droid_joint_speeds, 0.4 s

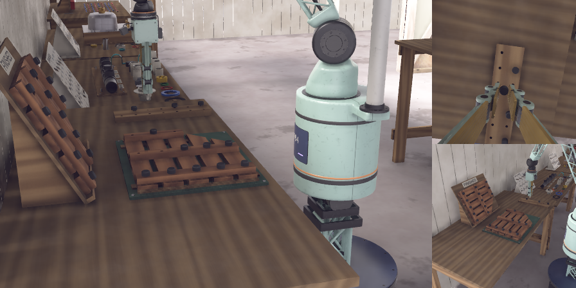R joints 24 30 119 -1 31 -23, 622 -264 117, 0 -1 -100, 0 -100 1, 20. Torso joints 65. Base. Camera 857 1799 613, -22 -92 -33, -97 23 -1

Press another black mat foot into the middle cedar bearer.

[-0.33, -0.06, 0.14, 0.00, -0.08, 0.33, 1.00, 0.000, 0.000, 0.000, 0.000]
